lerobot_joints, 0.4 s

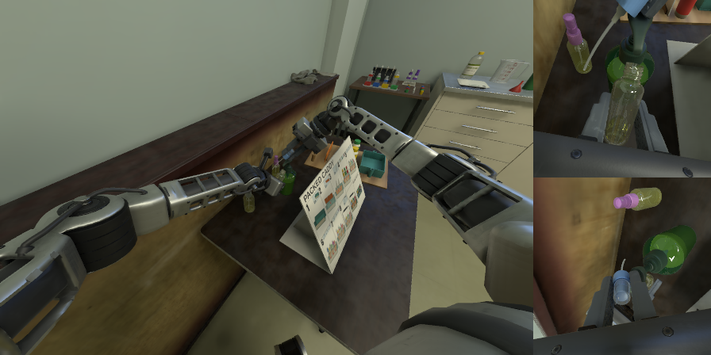R joints 60 47 -47 68 -83 75 -146, 582 -265 182, 27 59 -76, -31 -69 -65, 20. L joints 73 -10 -100 52 -116 26 15, 550 -218 91, 43 -62 -65, -86 -50 -9, 29. Torso joints 397. Base. Head -19 41. Camera 119 -27 528, 71 -25 -66, -33 -95 0
{"right_j1.pos": 59.6, "right_j2.pos": 46.6, "right_j3.pos": -47.4, "right_j4.pos": 68.0, "right_j5.pos": -83.5, "right_j6.pos": 75.3, "right_j7.pos": -146.1, "right_grip.pos": 18, "left_j1.pos": 72.5, "left_j2.pos": -9.6, "left_j3.pos": -100.2, "left_j4.pos": 52.4, "left_j5.pos": -116.2, "left_j6.pos": 26.2, "left_j7.pos": 14.5, "left_grip.pos": 26, "t1.pos": 396.7, "forward.pos": 0.0, "left.pos": 0.0, "turn_left.pos": 0.0, "pan.pos": -19.0, "tilt.pos": 41.3}

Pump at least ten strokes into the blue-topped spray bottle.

{"right_j1.pos": 58.0, "right_j2.pos": 45.9, "right_j3.pos": -47.7, "right_j4.pos": 66.3, "right_j5.pos": -83.6, "right_j6.pos": 73.9, "right_j7.pos": -148.1, "right_grip.pos": 0, "left_j1.pos": 72.4, "left_j2.pos": -9.9, "left_j3.pos": -100.2, "left_j4.pos": 51.6, "left_j5.pos": -115.4, "left_j6.pos": 26.1, "left_j7.pos": 13.6, "left_grip.pos": 0, "t1.pos": 396.5, "forward.pos": -0.1, "left.pos": 0.0, "turn_left.pos": 0.0, "pan.pos": -19.0, "tilt.pos": 41.3}
